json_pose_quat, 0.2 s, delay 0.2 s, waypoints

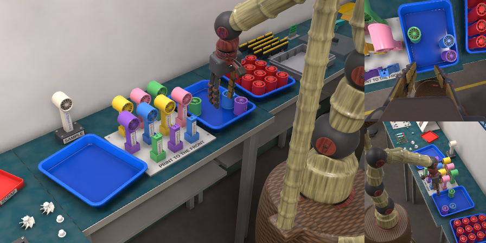R 409 116 929, 18 -9 -98, 7 -99 10, 54. Base. Camera -565 781 1660, 72 -38 -58, -47 -88 -1
{"arm": {"position": [0.409, 0.116, 0.929], "rotation": [0.049, 0.994, 0.037, 0.089], "gripper": 0.054}, "base": [0.000, 0.000, 0.000]}

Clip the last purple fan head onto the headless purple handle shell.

{"arm": {"position": [0.448, 0.021, 0.908], "rotation": [0.016, 0.990, 0.074, -0.117]}, "base": [0.001, -0.001, 0.000]}
